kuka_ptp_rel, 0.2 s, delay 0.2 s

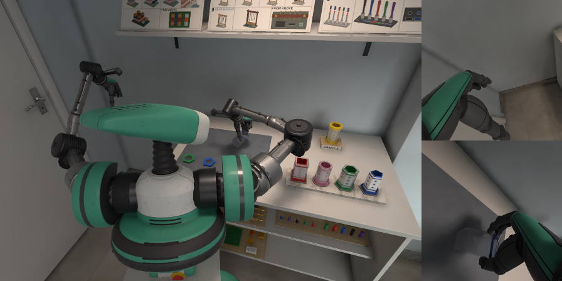R joints 121 54 -101 101 62 -91 71, 602 -292 85, -17 -18 -97, 88 -48 -7, 44, tips 15 14 125, 24 75 125, 6 72 125, -10 42 56, -22 41 51. L joints 105 43 -42 73 58 -98 15, 669 328 286, 0 0 -100, -100 0 0, 96, tips 15 12 123, 21 -106 124, 4 -106 125, -13 -107 122, -28 -104 102. Torso joints 114. Base. Camera -386 -146 784, 81 2 -59, -1 -100 -5

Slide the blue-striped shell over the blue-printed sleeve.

R: PTP_REL {A1 0.70, A2 -4.37, A3 -2.43, A4 -3.17, A5 -0.98, A6 -5.62, A7 -1.84}
R: GRIP(29.8)
L: PTP_REL {A1 0.17, A2 -0.03, A3 0.02, A4 -0.02, A5 0.00, A6 -0.11, A7 0.00}
